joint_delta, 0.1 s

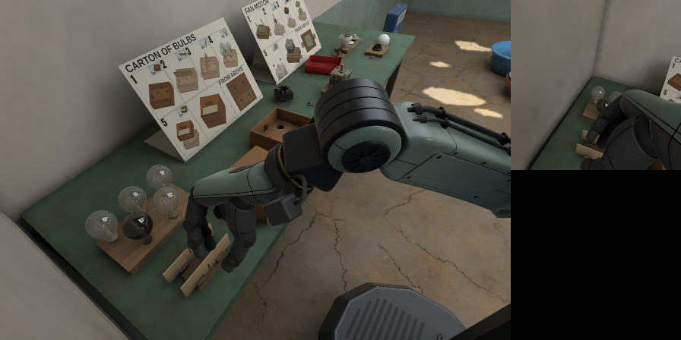R joints -41 -9 125 -9 -73 47, 427 305 184, 0 40 -92, 100 2 1, 25, tips 20 33 149, 30 77 150, 8 78 150, -13 48 80. Torso joints 785. Camera 246 413 546, 46 -54 -71, -80 -60 -6

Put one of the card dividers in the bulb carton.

R544497468550564475492t500507498i500494498m500494499r500500498
